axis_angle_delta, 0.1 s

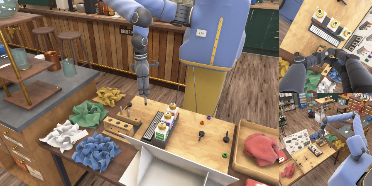R 734 -198 247, 6 11 -99, 87 49 11, 0, tips 0 -11 175, 15 15 178, -15 4 175. Base. Camera 1486 165 803, -74 -38 -56, -45 89 -1

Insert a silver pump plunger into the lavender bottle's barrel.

position: -1.0 5.5 -0.6; rotation: 0.92 -0.39 0.00 7.8; thumb: 0.0 0.6 -0.3; index: 0.0 -0.9 -0.3; middle: 0.0 -0.1 0.0
base: 0.0 0.0 0.0
